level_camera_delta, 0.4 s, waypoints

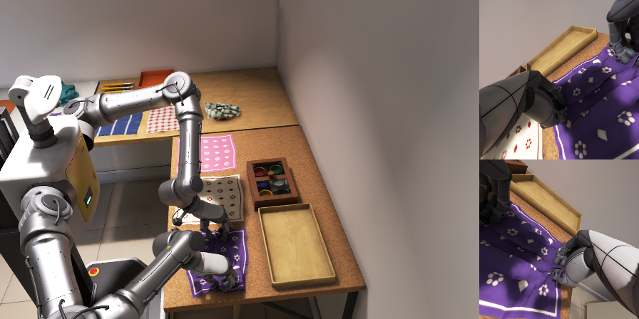R -100 1010 676, 2 100 0, 100 -2 9, 12, tips 17 40 132, 25 65 134, 7 71 135, -11 64 131. L -115 1009 851, 2 100 0, -100 2 -9, 13, tips 17 -38 133, 25 -68 135, 7 -67 135, -11 -64 131. Base. Camera 1805, -2 63 78, 100 4 0

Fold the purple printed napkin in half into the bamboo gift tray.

R500500500500500500494t499502499i499498500m500494499r500499500 L500501500500500500501t500503501i500499500m500502501r500502500 B500500500
